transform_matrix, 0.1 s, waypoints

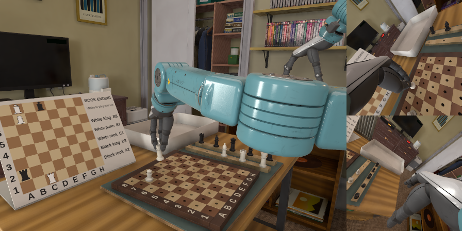R 494 -3 275, 0 0 -100, 100 -5 0, 96, tips 15 -12 123, 21 106 124, 4 106 125. L 623 448 95, 0 0 -100, -98 20 0, 2, tips 16 -39 124, 21 -52 123, 4 -60 126. Base. Camera 76 791 325, 80 -56 -22, -57 -82 2
right matrix: 0.046 0.999 -0.001 0.494 0.999 -0.046 0.001 -0.003 0.001 -0.001 -1.000 0.275; gripper: 0.096; thumb: 0.015 -0.012 0.123; index: 0.021 0.106 0.124; middle: 0.004 0.106 0.125
left matrix: -0.204 -0.979 0.002 0.623 -0.979 0.204 -0.002 0.448 0.002 -0.002 -1.000 0.095; gripper: 0.002; thumb: 0.016 -0.039 0.124; index: 0.021 -0.052 0.123; middle: 0.004 -0.060 0.126
base: 0.000 0.000 0.000

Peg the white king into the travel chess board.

right matrix: 0.039 0.999 0.000 0.494 0.999 -0.039 0.000 -0.002 0.000 0.000 -1.000 0.275
left matrix: -0.129 -0.992 0.002 0.614 -0.992 0.129 0.000 0.495 0.000 -0.002 -1.000 0.093; gripper: 0.000; thumb: 0.015 -0.052 0.119; index: 0.021 -0.049 0.122; middle: 0.004 -0.052 0.122
